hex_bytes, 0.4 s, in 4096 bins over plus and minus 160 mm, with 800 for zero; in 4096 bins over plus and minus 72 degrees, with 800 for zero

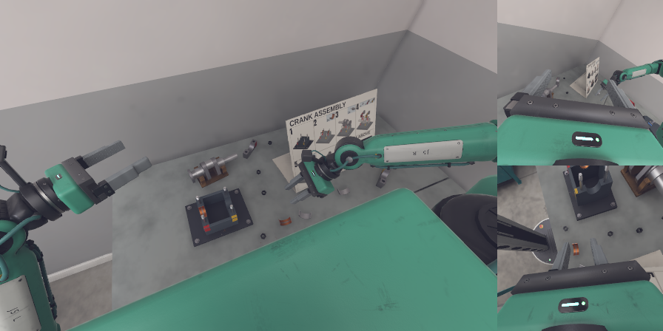R 135 567 301, -58 80 -14, -23 0 97, 40. L -237 313 253, 64 12 76, 76 -27 -59, 110. Base. Head -22 54. Camera 732, 0 81 59, 100 0 0

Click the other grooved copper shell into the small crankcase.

6F37FD959800800800A2066578A82E800800800000800800800800800
